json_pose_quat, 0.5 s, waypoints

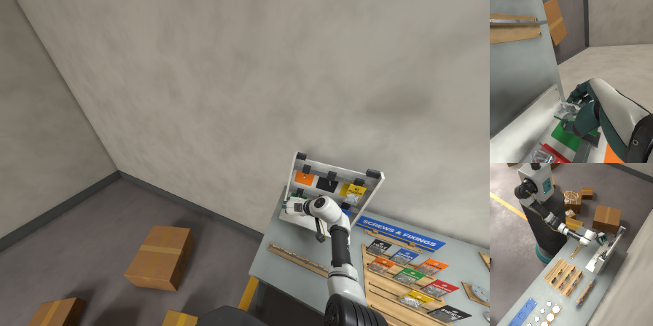R 620 36 96, 66 0 -75, -21 96 -18, 41, tips 14 17 124, 21 68 124, 4 77 126, -12 73 122, -28 70 109. Base. Camera 72 36 750, 72 35 -60, 43 -90 0
{"arm": {"position": [0.620, 0.036, 0.096], "rotation": [0.348, -0.130, 0.927, -0.048], "gripper": 0.041, "thumb": [0.014, 0.017, 0.124], "index": [0.021, 0.068, 0.124], "middle": [0.004, 0.077, 0.126], "ring": [-0.012, 0.073, 0.122], "little": [-0.028, 0.070, 0.109]}, "base": [0.000, 0.000, 0.000]}

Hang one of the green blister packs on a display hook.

{"arm": {"position": [0.631, 0.035, 0.092], "gripper": 0.025, "thumb": [0.013, 0.028, 0.123], "middle": [0.004, 0.069, 0.124], "ring": [-0.013, 0.071, 0.121]}, "base": [0.000, 0.000, -0.001]}
